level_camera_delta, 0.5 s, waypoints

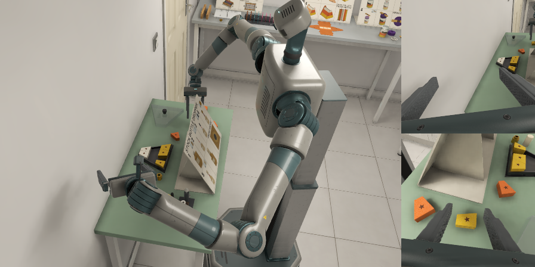R 30 1289 1555, 2 71 -71, -100 0 -3, 66. L -217 891 784, -41 48 78, 91 12 40, 128. Base. Camera 1350, 3 67 74, 100 -5 0

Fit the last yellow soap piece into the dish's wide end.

R500529499500499500500 L500500500500500500500 B500500500
